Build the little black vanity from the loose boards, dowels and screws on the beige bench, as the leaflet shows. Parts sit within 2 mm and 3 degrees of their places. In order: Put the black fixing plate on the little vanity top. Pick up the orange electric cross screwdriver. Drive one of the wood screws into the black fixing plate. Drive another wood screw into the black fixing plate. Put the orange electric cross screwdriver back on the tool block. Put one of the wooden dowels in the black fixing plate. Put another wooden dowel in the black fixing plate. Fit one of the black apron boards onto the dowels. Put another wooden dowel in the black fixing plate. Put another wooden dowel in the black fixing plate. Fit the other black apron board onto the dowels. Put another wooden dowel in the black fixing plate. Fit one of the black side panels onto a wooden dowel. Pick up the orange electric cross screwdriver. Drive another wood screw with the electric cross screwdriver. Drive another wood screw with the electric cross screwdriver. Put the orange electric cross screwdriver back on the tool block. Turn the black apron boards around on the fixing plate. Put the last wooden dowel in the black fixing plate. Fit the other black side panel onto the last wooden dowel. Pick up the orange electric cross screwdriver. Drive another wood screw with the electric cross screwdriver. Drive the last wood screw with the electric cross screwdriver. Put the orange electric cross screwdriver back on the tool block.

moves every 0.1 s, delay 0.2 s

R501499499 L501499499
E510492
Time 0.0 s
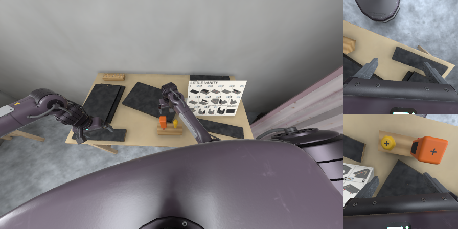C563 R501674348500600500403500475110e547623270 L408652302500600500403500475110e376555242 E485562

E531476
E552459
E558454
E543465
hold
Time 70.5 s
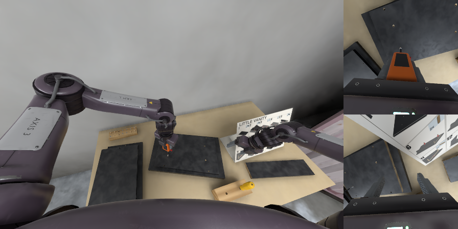C551 R596666320475595517589530466080e633560248 L497655321501600501587500451042e432552310 E500550

hold
hold
hold
hold
hold
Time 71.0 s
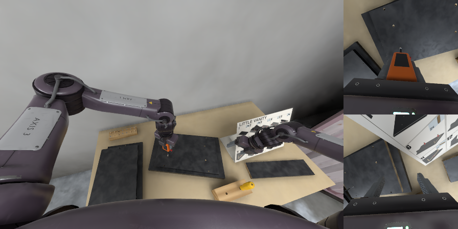C551 R596666320475595517589530466080e633560248 L497655321501600502587500451042e432552310 E500550

hold
hold
hold
hold
hold
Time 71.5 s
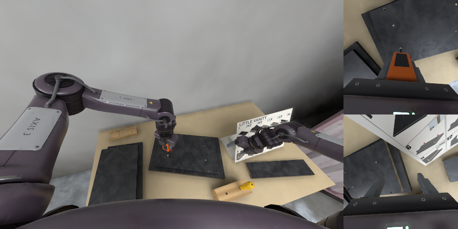C551 R596666320475595517589530466080e633560248 L497655321501600501587500451042e432552310 E500550

hold
hold
hold
hold
hold
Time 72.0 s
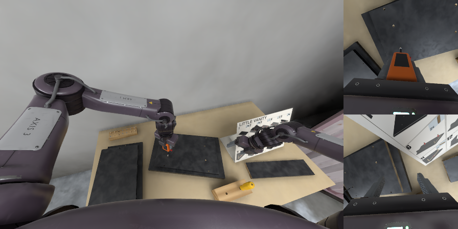C551 R596666320475595517589530466080e633560248 L497655321501600502587500451042e432552310 E500550

hold
hold
hold
hold
hold
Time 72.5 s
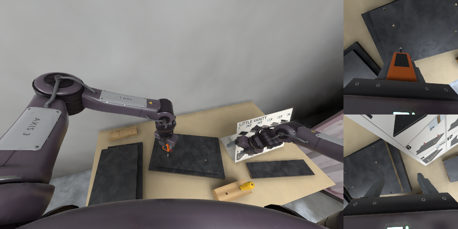C551 R596666320475595517589530466080e633560248 L497655321501600501587500451042e432552310 E500550

hold
hold
hold
hold
hold
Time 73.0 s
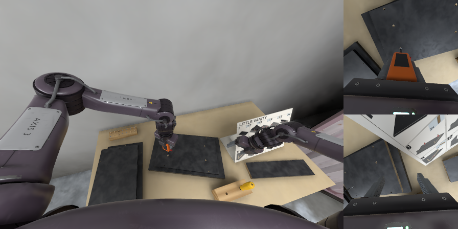C551 R596666320475595517589530466080e633560248 L497655321501600502587500451042e432552310 E500550

hold
hold
hold
hold
hold
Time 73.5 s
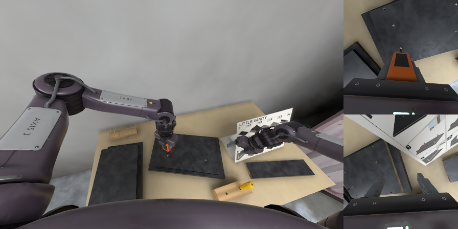C551 R596666320475595517589530466080e633560248 L497655321501600502587500451042e432552310 E500550

hold
hold
hold
hold
hold
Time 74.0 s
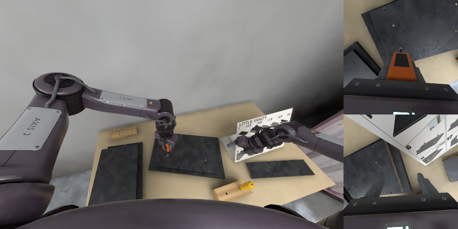C551 R596666320475595517589530466080e633560248 L497655321501600502587500451042e431552310 E500550

hold
hold
hold
hold
hold
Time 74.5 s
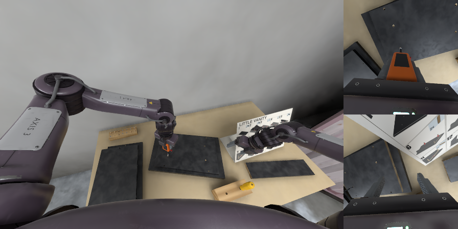C551 R596666320475595517589530466080e633560248 L497655321501600502587500451042e432552310 E500550

hold
hold
hold
hold
hold
